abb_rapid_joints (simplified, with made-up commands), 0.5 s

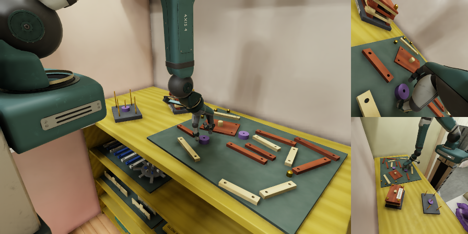R joints 19 51 126 -35 -10, 491 -142 42, -2 -10 -99, 98 -20 0, 36, tips 15 11 124, 15 82 125, 6 44 74. Torso joints 756. Base. Camera -106 -461 424, 72 55 -42, 60 -80 -1
MoveAbsJ [19.4,51.1,126.4,-34.6,-9.7], v10, fine, tool0;
g_MoveTo 36.5;
Set_thumb [15.3,11.5,124.3];
Set_index [15.4,82.2,125.2];
Set_middle [6.2,43.7,74.0];
Set_torso [755.9];
Set_base [0.0,0.0,0.0];

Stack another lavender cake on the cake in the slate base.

MoveAbsJ [19.4,53.9,125.0,-36.0,-9.8], v40, fine, tool0;
g_MoveTo 24.7;
Set_thumb [15.3,19.7,124.4];
Set_index [15.4,73.8,125.2];
Set_middle [6.2,43.1,74.2];
Set_base [-0.2,0.0,0.0];
